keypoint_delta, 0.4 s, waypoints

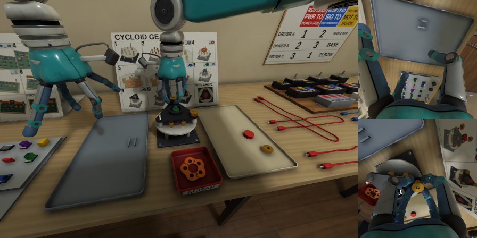R -20 190 352, -1 100 1, 86 0 52, 25, tips 0 -18 123, 19 0 123, 0 20 123, -19 0 123. L -215 155 232, -1 100 0, 91 1 -42, 62, tips 0 37 123, 96 0 108, 0 -38 123, -95 0 110. Base. Head -10 38. Camera 286, 0 62 79, 100 0 0

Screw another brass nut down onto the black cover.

R501500501535501472465500524t500499500i502500500m500501500r499500500 L500500500496500502504500498t500500500i500500500m500500500r498500498 B500500500
